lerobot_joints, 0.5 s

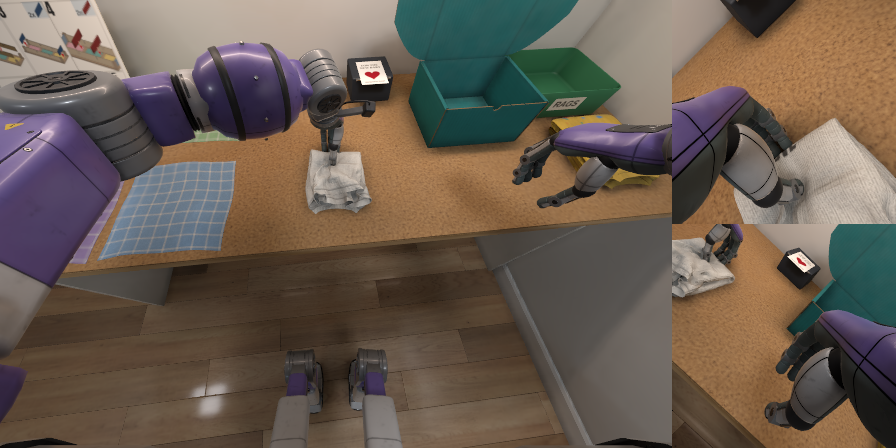R joints 97 104 -69 137 81 -49 19, 387 -317 154, 0 0 -100, 94 33 1, 34, tips 15 23 124, 21 71 125, 4 72 125, -13 72 122. L joints 108 18 -92 79 56 -70 64, 596 5 19, -21 1 -98, -98 6 21, 34, tips 15 -22 124, 21 -71 125, 4 -71 125, -13 -72 121. Torso joints 363. Base. Head 0 62. Camera 170 0 443, 47 0 -88, 0 -100 0
{"right_j1.pos": 97.3, "right_j2.pos": 103.7, "right_j3.pos": -68.9, "right_j4.pos": 136.6, "right_j5.pos": 80.7, "right_j6.pos": -48.7, "right_j7.pos": 19.3, "right_grip.pos": 35, "right_thumb_x.pos": 14.6, "right_thumb_y.pos": 22.9, "right_thumb_z.pos": 124.2, "right_index_x.pos": 21.2, "right_index_y.pos": 71.3, "right_index_z.pos": 125.3, "right_middle_x.pos": 4.2, "right_middle_y.pos": 71.5, "right_middle_z.pos": 125.2, "right_ring_x.pos": -13.0, "right_ring_y.pos": 71.7, "right_ring_z.pos": 121.5, "left_j1.pos": 108.3, "left_j2.pos": 18.1, "left_j3.pos": -91.8, "left_j4.pos": 79.1, "left_j5.pos": 56.4, "left_j6.pos": -69.8, "left_j7.pos": 64.1, "left_grip.pos": 35, "left_thumb_x.pos": 15.1, "left_thumb_y.pos": -22.1, "left_thumb_z.pos": 124.0, "left_index_x.pos": 21.1, "left_index_y.pos": -71.1, "left_index_z.pos": 125.1, "left_middle_x.pos": 4.1, "left_middle_y.pos": -70.9, "left_middle_z.pos": 124.9, "left_ring_x.pos": -12.5, "left_ring_y.pos": -71.6, "left_ring_z.pos": 121.4, "t1.pos": 363.3, "forward.pos": 0.0, "left.pos": 0.0, "turn_left.pos": 0.0, "pan.pos": 0.0, "tilt.pos": 62.1}

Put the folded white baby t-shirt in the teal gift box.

{"right_j1.pos": 97.3, "right_j2.pos": 103.7, "right_j3.pos": -68.9, "right_j4.pos": 136.6, "right_j5.pos": 80.7, "right_j6.pos": -48.7, "right_j7.pos": 19.3, "right_grip.pos": 35, "right_thumb_x.pos": 14.7, "right_thumb_y.pos": 22.7, "right_thumb_z.pos": 124.2, "right_index_x.pos": 21.1, "right_index_y.pos": 71.4, "right_index_z.pos": 125.3, "right_middle_x.pos": 4.2, "right_middle_y.pos": 71.6, "right_middle_z.pos": 125.1, "right_ring_x.pos": -12.9, "right_ring_y.pos": 71.7, "right_ring_z.pos": 121.5, "left_j1.pos": 108.2, "left_j2.pos": 18.5, "left_j3.pos": -91.9, "left_j4.pos": 80.4, "left_j5.pos": 56.0, "left_j6.pos": -70.2, "left_j7.pos": 64.9, "left_grip.pos": 9, "left_thumb_x.pos": 16.2, "left_thumb_y.pos": -40.4, "left_thumb_z.pos": 119.7, "left_index_x.pos": 21.1, "left_index_y.pos": -61.4, "left_index_z.pos": 122.9, "left_middle_x.pos": 4.1, "left_middle_y.pos": -66.3, "left_middle_z.pos": 123.8, "left_ring_x.pos": -12.5, "left_ring_y.pos": -65.5, "left_ring_z.pos": 121.4, "t1.pos": 363.3, "forward.pos": -0.2, "left.pos": 0.0, "turn_left.pos": 0.0, "pan.pos": 0.1, "tilt.pos": 62.0}
